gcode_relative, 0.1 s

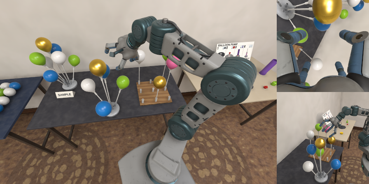R 565 39 1236, 67 26 -70, 73 -41 55, 120, tips 0 -69 157, 70 0 158, 0 70 158, -69 0 158. Base. Camera 13 136 1565, 62 -23 -75, -34 -94 0

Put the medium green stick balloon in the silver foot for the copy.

G91 G1 X5.8 Y-22.7 Z-0.3 A-0.2 B-0.2 C-2.1 S120.5
